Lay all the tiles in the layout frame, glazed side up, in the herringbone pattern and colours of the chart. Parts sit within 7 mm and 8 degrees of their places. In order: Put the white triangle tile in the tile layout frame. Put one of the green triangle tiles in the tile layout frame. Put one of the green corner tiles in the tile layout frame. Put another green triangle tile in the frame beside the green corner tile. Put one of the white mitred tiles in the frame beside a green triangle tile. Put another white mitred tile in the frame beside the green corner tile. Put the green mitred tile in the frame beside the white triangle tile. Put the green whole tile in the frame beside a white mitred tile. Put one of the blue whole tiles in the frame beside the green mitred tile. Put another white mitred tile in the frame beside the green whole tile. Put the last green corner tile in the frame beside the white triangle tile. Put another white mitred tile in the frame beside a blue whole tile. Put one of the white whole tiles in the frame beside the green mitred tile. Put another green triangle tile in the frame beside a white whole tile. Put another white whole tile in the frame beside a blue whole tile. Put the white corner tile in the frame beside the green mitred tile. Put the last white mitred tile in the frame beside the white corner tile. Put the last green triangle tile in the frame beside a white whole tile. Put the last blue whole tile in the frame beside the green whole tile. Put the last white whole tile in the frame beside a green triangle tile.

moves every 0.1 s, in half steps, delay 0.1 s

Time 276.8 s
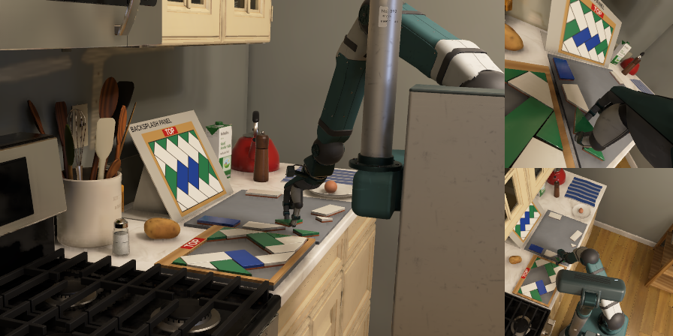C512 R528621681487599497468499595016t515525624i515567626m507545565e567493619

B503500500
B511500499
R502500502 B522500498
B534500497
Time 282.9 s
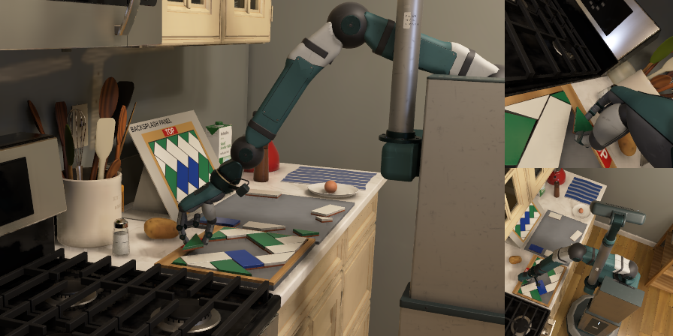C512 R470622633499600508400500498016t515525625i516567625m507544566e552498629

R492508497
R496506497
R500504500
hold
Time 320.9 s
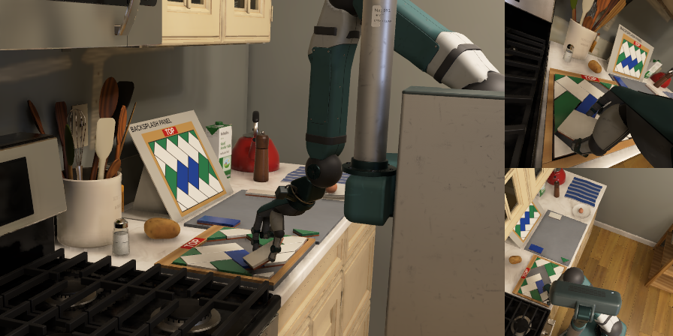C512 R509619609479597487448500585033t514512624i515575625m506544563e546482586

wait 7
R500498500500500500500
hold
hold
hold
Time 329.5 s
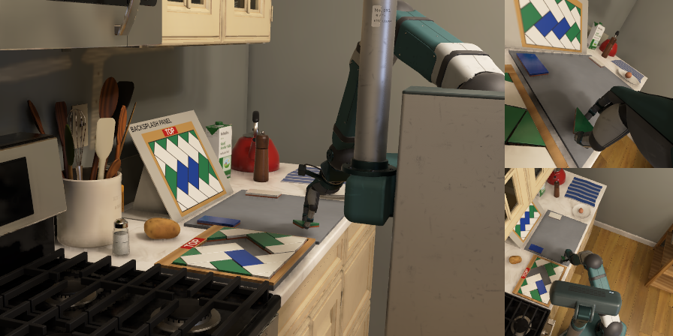C512 R539623683475597499496500600016t515525624i516568626m506544567e572497614

R498498498
R488488488500498500500
R473476476500494500500
R451476452500486500500
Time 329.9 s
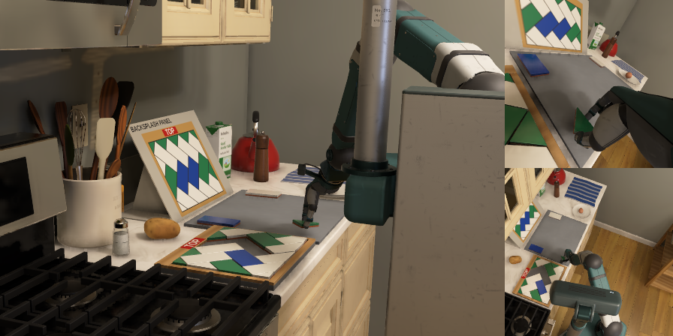C512 R538622682475597498495500600016t515525624i515567626m506544566e571496613

R429482433500480498500
R413492420500476498500
R406498415500476500500t500506499i501494498
R404500413500474500500t500507499i501493498
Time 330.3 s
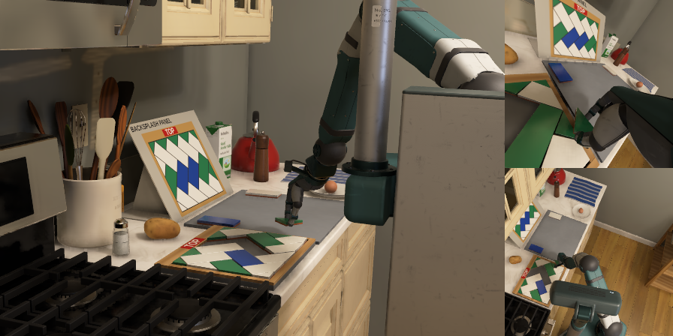C512 R524619670477597496483500598016t515525624i515567626m506544566e564491607

R404498411500474500500t500508498i501492498m500501498
R402500410500474500500t501509498i501491498
R402502410500474500500t501510498i501490498m500501498
R404502411500472498500t501510498m500501498
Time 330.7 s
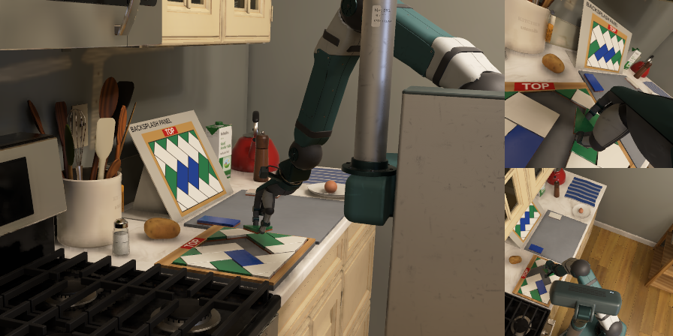C512 R505619652478597492465500594015t515526624i515567625m506544565e554489600

R405504409500472498500
R408508411500474500500
R413512418500478500500
R431510435500482500500
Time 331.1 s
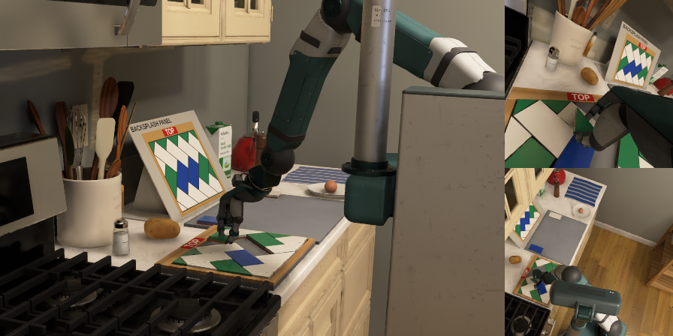C512 R486620634482598489447500585015t515526624i515567625m506545563e543491591

R451508452500486500500
R472504473
Rt501507499i501493499
Rt500504499i500496499m500499501
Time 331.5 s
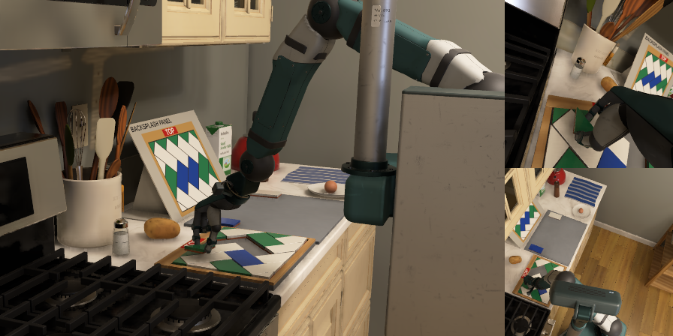C512 R475622624483598487438500579015t515526624i515567625m506545563e537493586

R500498498m500499502
Ri501495499m500499503
B504500500
B510500500
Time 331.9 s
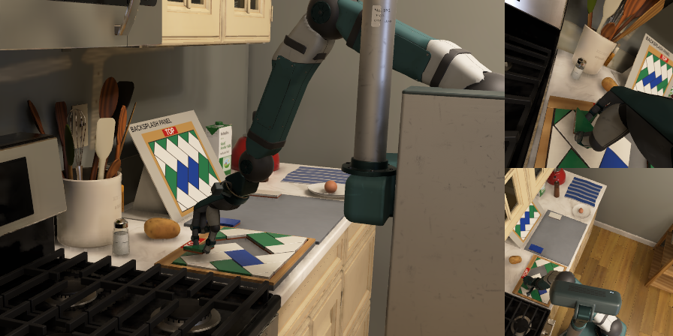C512 R474622623483598487439500579016t515525624i515567625m506544565e537493586

B518500501
B526500501
B533500501
B540500501
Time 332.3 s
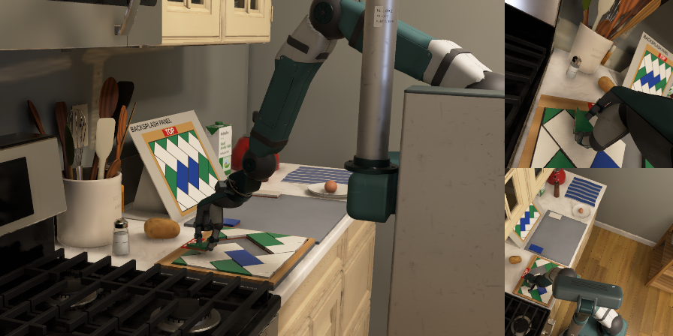C512 R477622629483598487438500579016t515525624i515567626m506544566e540493592

B546500501
B552500501
B557500501
B562500502
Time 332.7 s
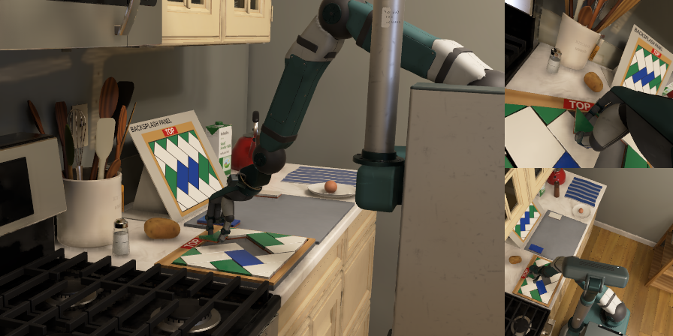C512 R483622647483598487438500579016t515525624i515567626m506544566e546493610

R500500500 B566500502
B569500502
B571500502
B574500502
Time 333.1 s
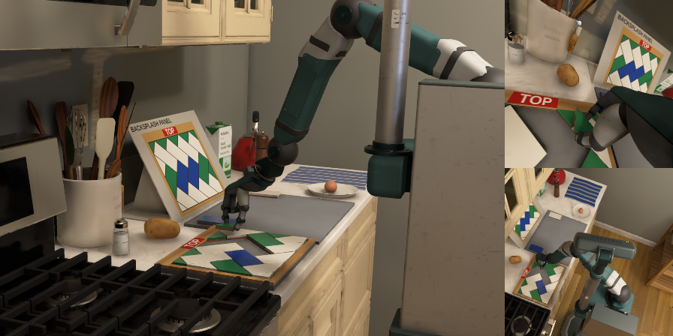C512 R492622672483598487438500578016t515525624i515567626m506544566e555493635

B575500503
B574500503
B573500502
B572500502
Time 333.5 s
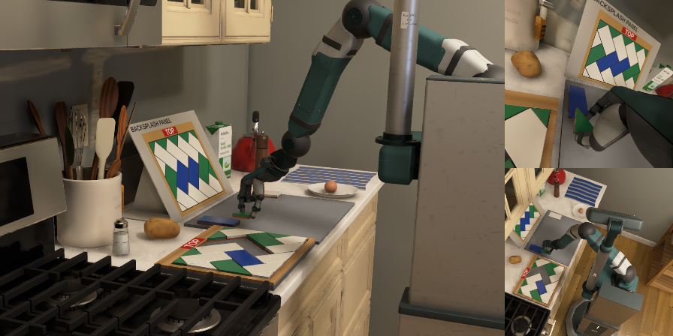C512 R502622701483598486437500578016t515525624i515567626m506544566e565493664

B569500502
B567500502
B563500502
B559500502
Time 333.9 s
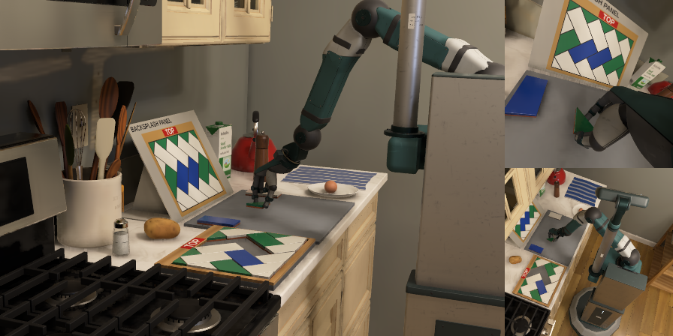C512 R511622728483598486437500578016t515525624i515567626m506544566e574493691

B553500502
B547500501
B541500501
B534500501
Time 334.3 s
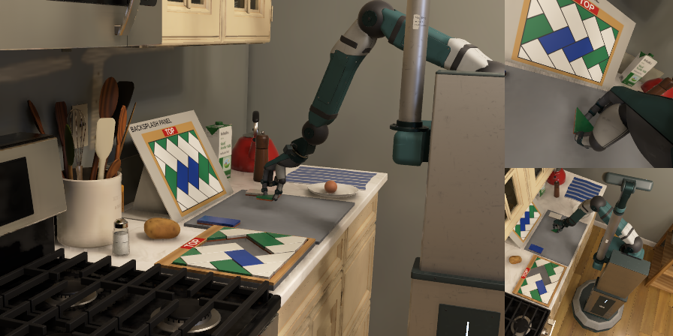C512 R518622749483598486437500577016t515525624i515567626m506544566e582493713

B527500501
B520500500
B512500500
B504500502
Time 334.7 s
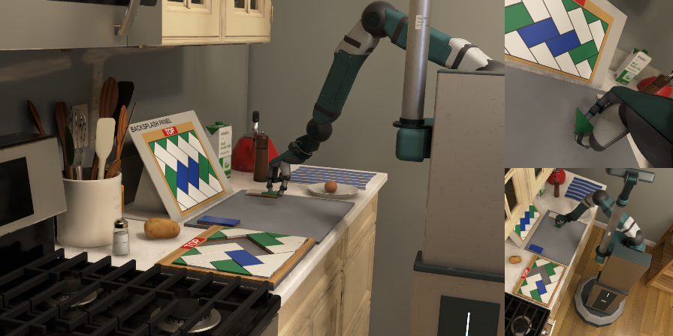C512 R521622760483598486436500577016t515525624i515567626m506544566e585493724

B500500511
B499500528
R500500498 B500500546
B500500558
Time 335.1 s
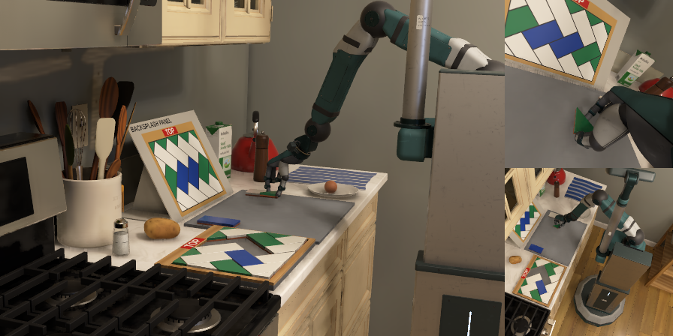C512 R518622757484598486434500575016t515525624i515567626m506544566e584493723

R498500498 B500500563
B500500561
B500500553
B500500537
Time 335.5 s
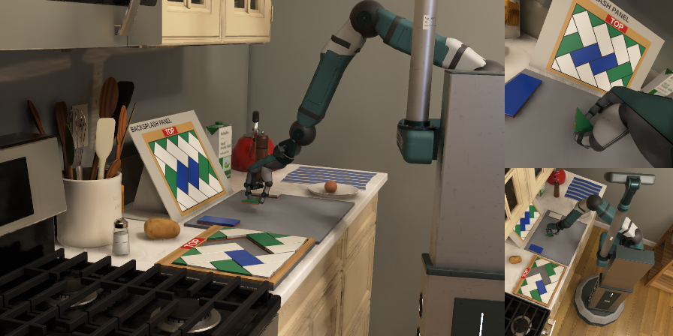C512 R505622733487598483421500562016t515525624i515567626m506544566e575493711

R502498502 B500500518
R502498502
R502500502
hold
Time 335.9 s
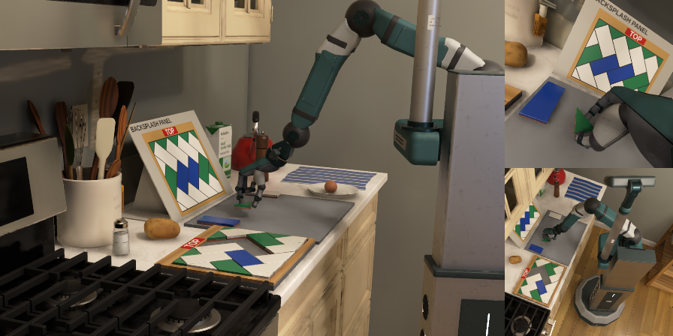C512 R500622723488598482417500556016t515525624i515567626m506544566e572493707

hold
hold
R494490483500496500500
R488482460502490498500
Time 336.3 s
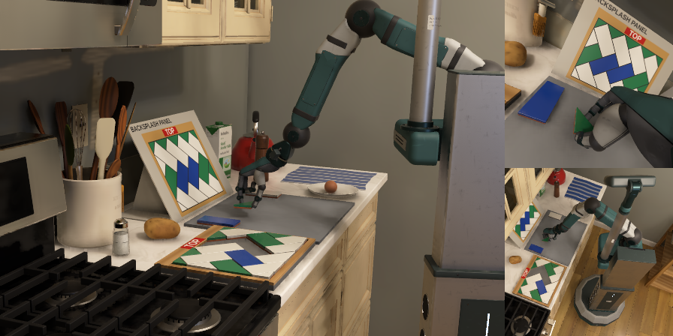C512 R501622724488598482418500557016t515525624i515567626m506544566e572493707

R475484427504480499500t501505500m500500501
R465494400504474499500
R459498381505470497500
R459500372505468497500t501505499
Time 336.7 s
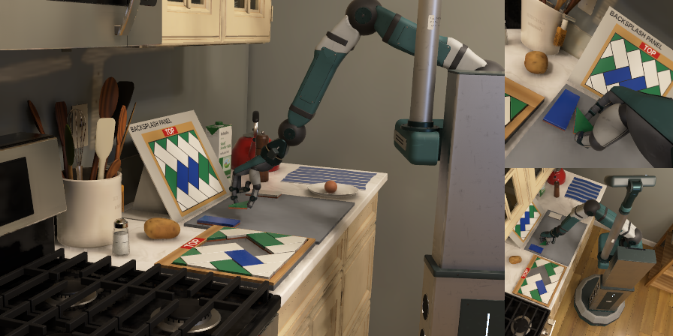C512 R496619710491598483411499546016t515525624i515567626m506544566e571492700

R457498370506468499500t501506498i501493498
R457500370506468499500t501507498i501492498m500500499
R455502368506468499500t501508498i501491498m500501498
R457504368504470501500t501510498i501491498
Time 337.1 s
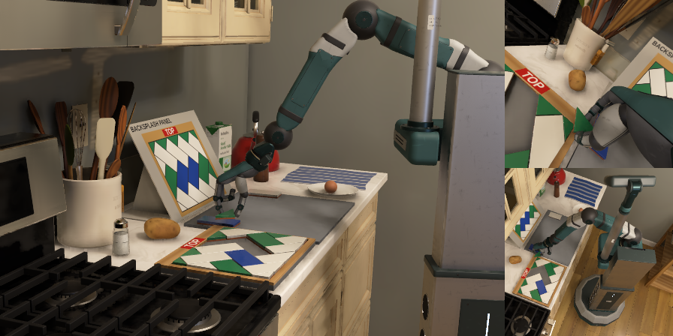C512 R487619684497599486403500523015t516525624i515567625m506544566e567495686

R460508375504472501500t501511498i501490498m500501498
R463512383504474501500m500500498
R470512406504480501500
R480510432502486500500
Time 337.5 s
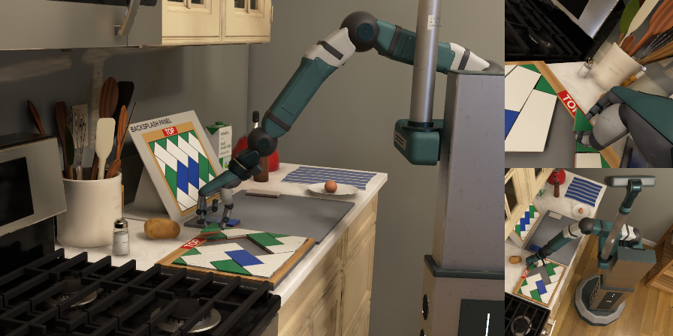C512 R478621659500599490400500503015t516526624i515567626m506545564e565503674

R491506464
R498502488500498502500t500507498i501492498
Rt500504499i501495499m500500501
Rm500500502
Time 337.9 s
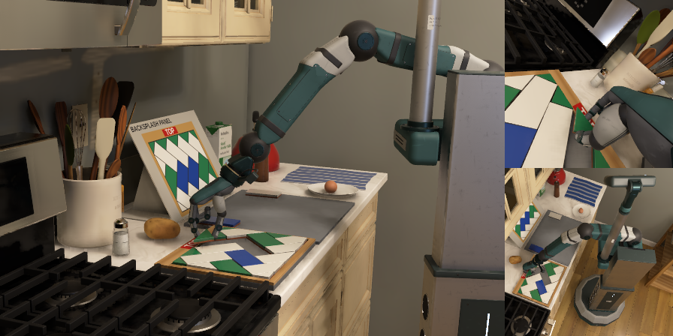C512 R475623650500600491400500496015t516526624i515567626m506545563e564507669

Rm500499503
hold
hold
hold
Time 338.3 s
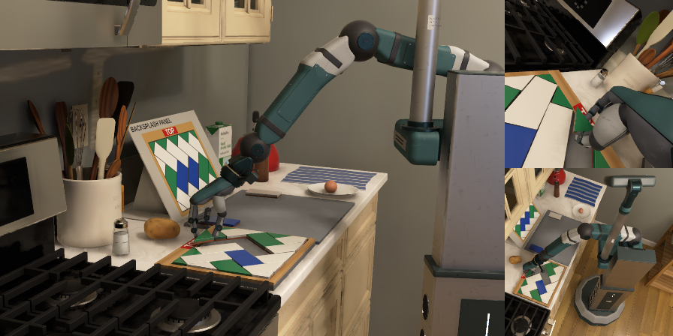C512 R475623650500600491400500496015t516525624i515567626m506544566e564507669

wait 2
R500506502
R500512502500500498500
R500516502
R500514500
R500510500
